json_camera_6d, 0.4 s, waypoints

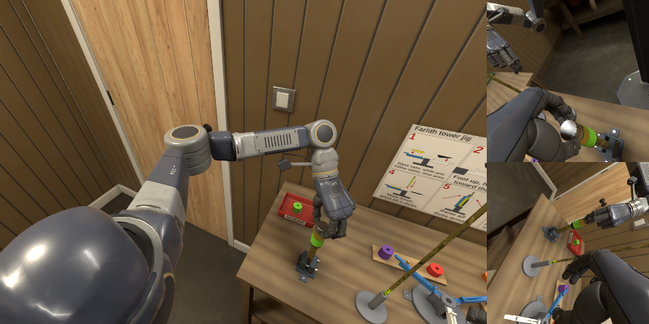R 422 295 337, 26 54 80, -74 -42 52, 44, tips 15 17 124, 23 76 125, 6 76 125, -10 40 66, -22 39 60. L 204 167 538, 1 78 62, -36 -58 73, 24, tips 15 -27 124, 24 -66 125, 6 -66 125, -10 -43 56, -22 -42 51. Base. Camera 687, 0 -78 -63
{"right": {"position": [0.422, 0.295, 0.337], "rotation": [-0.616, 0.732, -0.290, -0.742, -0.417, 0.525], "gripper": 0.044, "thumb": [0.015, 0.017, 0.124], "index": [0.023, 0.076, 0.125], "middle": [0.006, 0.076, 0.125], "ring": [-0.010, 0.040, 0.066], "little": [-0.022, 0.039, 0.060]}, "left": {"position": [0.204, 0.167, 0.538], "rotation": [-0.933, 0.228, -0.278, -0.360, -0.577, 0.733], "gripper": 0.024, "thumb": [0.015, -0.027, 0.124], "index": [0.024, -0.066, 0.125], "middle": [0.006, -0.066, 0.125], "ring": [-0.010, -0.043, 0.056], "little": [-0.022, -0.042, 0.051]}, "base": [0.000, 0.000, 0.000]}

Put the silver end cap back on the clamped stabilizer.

{"right": {"position": [0.422, 0.296, 0.337], "rotation": [-0.617, 0.732, -0.289, -0.742, -0.418, 0.524], "gripper": 0.045, "thumb": [0.015, 0.017, 0.124], "index": [0.023, 0.076, 0.125], "middle": [0.006, 0.076, 0.125], "ring": [-0.010, 0.040, 0.066], "little": [-0.021, 0.039, 0.060]}, "left": {"position": [0.203, 0.169, 0.538], "rotation": [-0.991, -0.080, 0.108, 0.134, -0.617, 0.775], "gripper": 0.009, "thumb": [0.016, -0.048, 0.118], "index": [0.022, -0.056, 0.122], "middle": [0.006, -0.056, 0.121], "ring": [-0.011, -0.043, 0.056], "little": [-0.021, -0.041, 0.052]}, "base": [0.000, 0.000, 0.000]}
